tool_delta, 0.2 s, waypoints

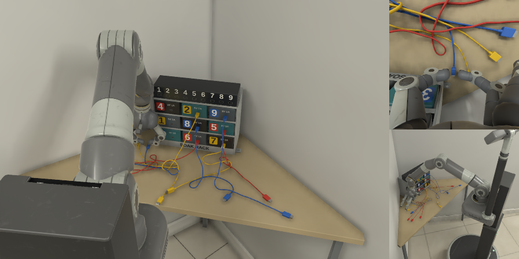R -200 918 1174, 0 100 7, -99 -1 14, 15, tips 0 -20 157, 30 125 157, 0 18 160, -30 125 157. Base. Camera 955, 0 59 81, 100 1 0

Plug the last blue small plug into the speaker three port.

R501501522499499499501t500500500i500501500m500500500r500500500 B500500500
